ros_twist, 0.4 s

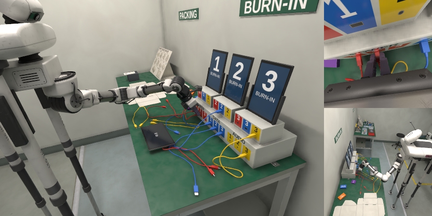R 862 26 48, 49 0 -87, 0 -100 0, 11. Base. Camera 456 -784 546, 22 87 -45, 95 -29 -10

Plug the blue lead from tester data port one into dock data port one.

twist: {linear: {x: -0.008, y: -0.001, z: 0.008}, angular: {x: 0.00, y: 0.00, z: 0.00}}
gripper: {position: 0.021}
cmd_vel: {linear: {x: 0.000, y: 0.000}, angular: {z: 0.000}}
